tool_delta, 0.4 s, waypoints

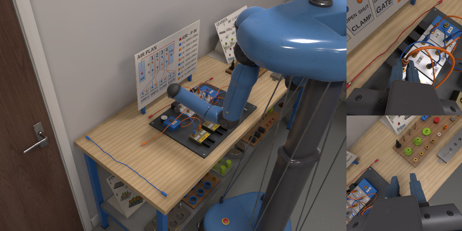R 500 914 1674, -9 82 56, 98 -2 19, 24. L 53 1147 1462, 14 70 70, 98 -1 -19, 11. Base. Camera 1279, 1 66 75, 100 -2 0

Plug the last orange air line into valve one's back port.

R500500500 L473501524500500500489 B500500500
